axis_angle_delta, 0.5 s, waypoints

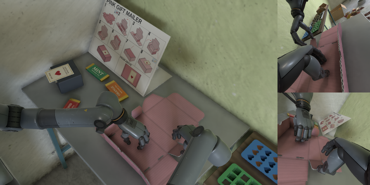R 641 -181 62, -4 26 -96, 42 88 22, 45, tips 16 14 124, 26 76 125, 6 76 125, -15 76 121. L 533 -45 19, 1 1 -100, -50 86 1, 28, tips 17 -24 123, 26 -69 124, 6 -69 124, -15 -70 121. Base. Camera 138 -507 1024, 44 49 -75, 74 -68 0

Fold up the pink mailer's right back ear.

right position: 0.4 -2.1 -1.0; rotation: 0.51 -0.83 -0.20 10.3; gripper: 3.7; thumb: 0.2 0.5 0.0; index: 0.0 0.0 0.0; middle: 0.0 0.0 0.0; ring: 0.0 0.0 0.0
left position: -0.1 0.2 -2.3; rotation: 0.47 0.74 0.48 1.3; gripper: 3.4; thumb: -0.1 -0.3 0.0; index: 0.2 -1.8 0.2; middle: 0.0 0.0 0.0; ring: 0.0 0.0 0.0
base: 0.0 0.0 0.1
